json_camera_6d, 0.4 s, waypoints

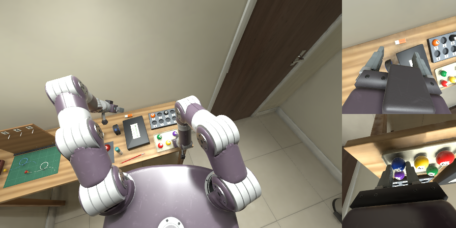R 42 187 941, -16 14 98, -95 25 -19, 36. L -372 -32 910, 10 6 99, 98 15 -10, 80. Base. Camera 920, 0 -57 -82
{"right": {"position": [0.042, 0.187, 0.941], "rotation": [0.273, 0.958, -0.091, -0.949, 0.253, -0.186], "gripper": 0.036}, "left": {"position": [-0.372, -0.032, 0.910], "rotation": [0.151, -0.988, 0.042, 0.984, 0.146, -0.104], "gripper": 0.080}, "base": [0.000, 0.000, 0.000]}

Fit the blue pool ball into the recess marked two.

{"right": {"position": [0.040, 0.156, 0.904], "rotation": [0.273, 0.958, -0.092, -0.949, 0.253, -0.186], "gripper": 0.033}, "left": {"position": [-0.372, -0.032, 0.910], "rotation": [0.151, -0.988, 0.041, 0.984, 0.147, -0.104], "gripper": 0.080}, "base": [0.000, 0.000, 0.000]}
